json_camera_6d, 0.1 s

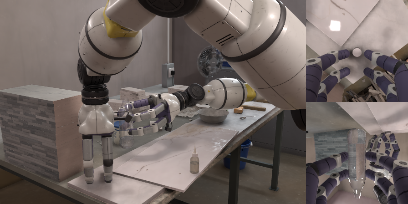R -99 79 1250, -82 32 -48, 55 19 -81, 45, tips 30 -35 233, 29 35 234, -29 36 234, -29 -36 234. L -179 231 1046, 0 97 23, 19 22 -96, 40, tips 30 32 234, 29 -33 234, -29 -33 234, -29 33 234. Camera 501, -1 -97 -23
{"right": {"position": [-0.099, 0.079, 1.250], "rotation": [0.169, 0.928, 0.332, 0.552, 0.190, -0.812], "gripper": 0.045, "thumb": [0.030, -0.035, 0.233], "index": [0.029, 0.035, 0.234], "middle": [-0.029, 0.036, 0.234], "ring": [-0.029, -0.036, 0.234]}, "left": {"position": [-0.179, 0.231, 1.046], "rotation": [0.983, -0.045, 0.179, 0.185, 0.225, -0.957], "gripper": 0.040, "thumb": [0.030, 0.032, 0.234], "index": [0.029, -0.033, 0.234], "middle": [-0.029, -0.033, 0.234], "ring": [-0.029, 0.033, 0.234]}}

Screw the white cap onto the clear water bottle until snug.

{"right": {"position": [-0.098, 0.079, 1.250], "rotation": [0.168, 0.928, 0.332, 0.553, 0.190, -0.811], "gripper": 0.030, "thumb": [0.029, -0.020, 0.229], "index": [0.029, 0.012, 0.226], "middle": [-0.029, 0.012, 0.226], "ring": [-0.029, -0.012, 0.226]}, "left": {"position": [-0.179, 0.238, 1.048], "rotation": [0.983, -0.044, 0.179, 0.184, 0.228, -0.956], "gripper": 0.032, "thumb": [0.030, 0.027, 0.233], "index": [0.029, -0.026, 0.233], "middle": [-0.029, -0.026, 0.233], "ring": [-0.029, 0.026, 0.233]}}
